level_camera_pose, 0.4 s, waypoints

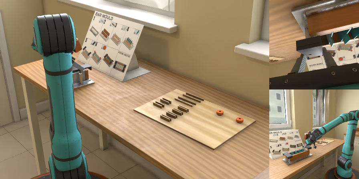R -289 680 1681, 60 69 41, -56 0 83, 45. Camera 1561, -1 43 90, 100 3 0
R428670670560569541444500583045

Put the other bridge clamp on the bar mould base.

R428671670560569541444500583035
